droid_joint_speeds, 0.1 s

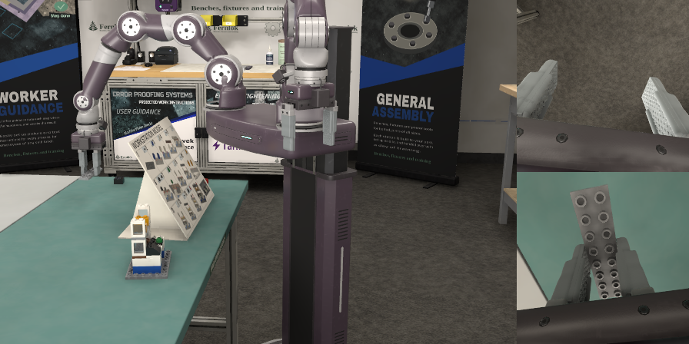R joints 39 39 36 76 -1 29 -87, 392 -456 868, 0 -2 -100, -77 64 -1, 31. L joints 55 -6 22 119 0 45 33, 219 418 1089, 0 1 -100, -100 2 0, 94. Torso joints 756. Base. Camera 1051 1455 1360, -54 -80 -25, -83 56 0

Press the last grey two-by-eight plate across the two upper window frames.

[-0.68, -0.29, 0.12, 0.29, 0.02, -0.19, 0.55, 1.00, 0.00, 0.00, 0.00, 0.00, 0.00, 0.00, 0.00, 0.00, 0.000, 0.000, 0.000, 0.00]
